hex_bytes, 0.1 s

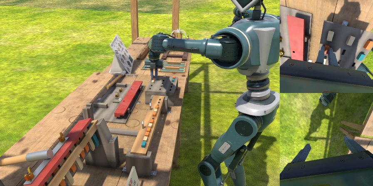R 623 437 1658, 1 100 0, -99 1 -13, 110. L 73 598 1488, 0 100 0, 97 0 -23, 13. Base. Camera 703, -1 43 90, 100 3 0

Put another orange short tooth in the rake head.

80080080080080080000080180078D800800800EF9800800800
